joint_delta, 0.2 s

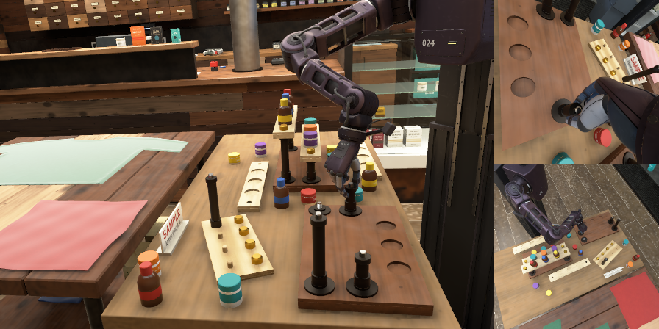R joints 71 23 -110 106 44 -71 97, 411 -8 80, -30 0 -95, 95 -1 -30, 10, tips 12 23 104, 14 54 105, 6 37 53, -9 35 48, -18 35 43. Torso joints 776. Base. Camera 1057 611 477, -48 -81 -34, -84 54 -7

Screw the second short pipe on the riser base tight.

R517483479494522484589490t507537482i505467482m500500500r500500500l500500500 B500500500
